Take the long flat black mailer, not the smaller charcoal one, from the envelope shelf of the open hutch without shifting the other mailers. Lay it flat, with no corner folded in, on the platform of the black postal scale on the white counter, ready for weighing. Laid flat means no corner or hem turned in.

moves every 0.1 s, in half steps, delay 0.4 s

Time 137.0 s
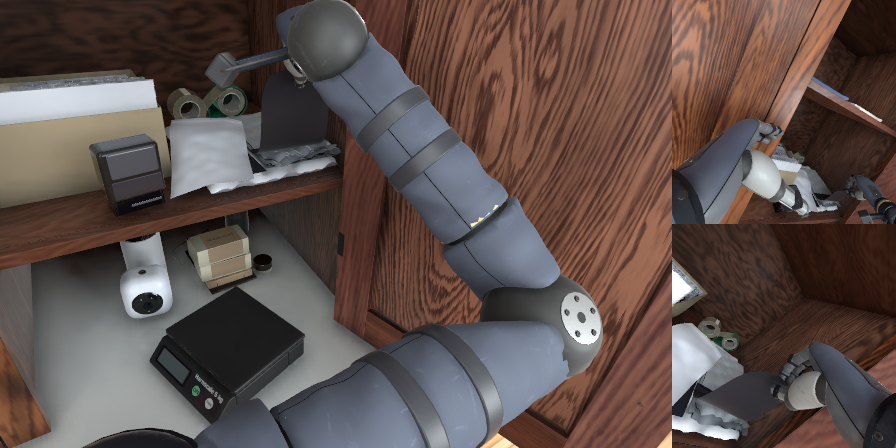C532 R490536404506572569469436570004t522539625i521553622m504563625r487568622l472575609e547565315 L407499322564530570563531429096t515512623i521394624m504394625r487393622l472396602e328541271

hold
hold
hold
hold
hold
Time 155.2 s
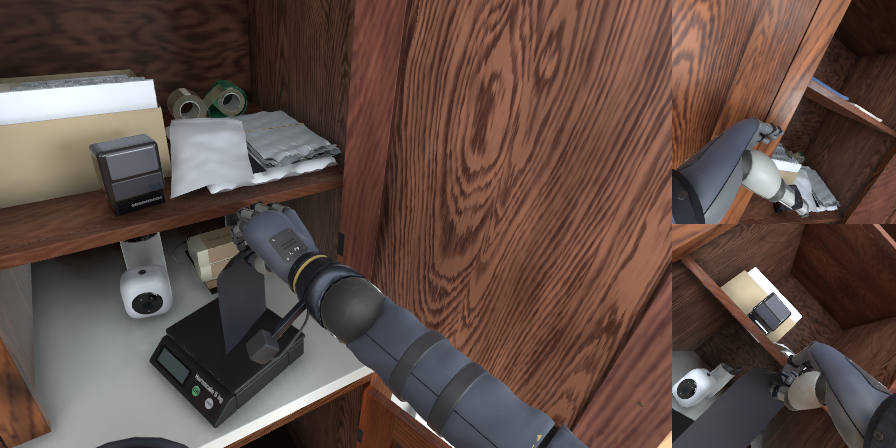C532 R472591375457559568450422536004t522538625i521551622m504563625r487568622l472575609e557584274 L407499322564530570563531429096t515512623i521394624m504394625r487393622l472396602e328541271

hold
hold
hold
hold
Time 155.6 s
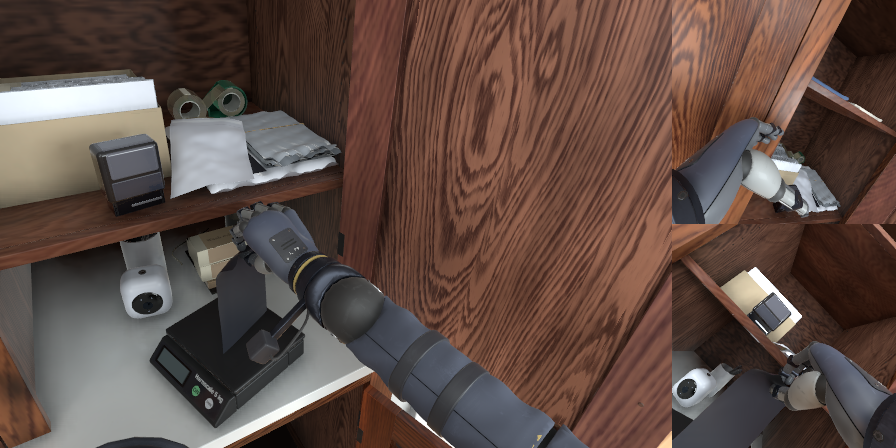C532 R472591375457559568450422536004t522538625i521551622m504563625r487568622l472575609e557584274 L407499322564530570563531429096t515512623i521394624m504394625r487393622l472396602e328541271

hold
hold
hold
hold
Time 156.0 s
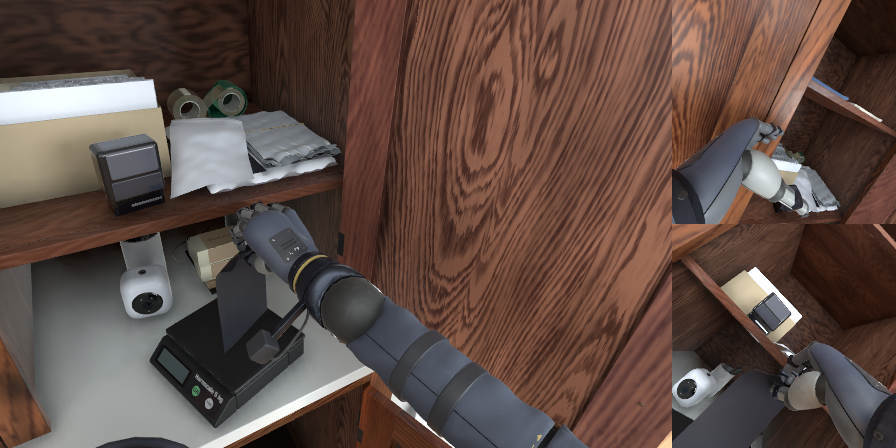C532 R472591375457559568450422536004t522538625i521551622m504563625r487568622l472575609e557584274 L407499322564530570563531429096t515512623i521394624m504394625r487393622l472396602e328541271

hold
hold
hold
hold
